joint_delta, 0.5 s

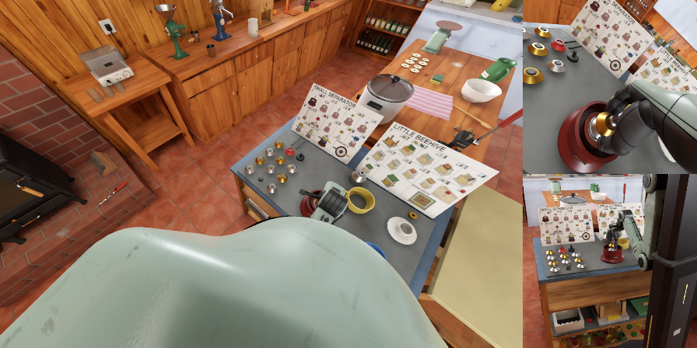R joints 10 -6 130 1 -88 -3, 493 -50 121, -1 -1 -100, 99 -12 -1, 51, tips 19 21 149, 31 91 150, 8 91 149, -13 51 67. Torso joints 697. Base. Camera 89 34 852, 45 26 -85, 50 -87 0

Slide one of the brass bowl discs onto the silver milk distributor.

R500484476500544499486t500508499i499495499m500496499r500500500 B500500500
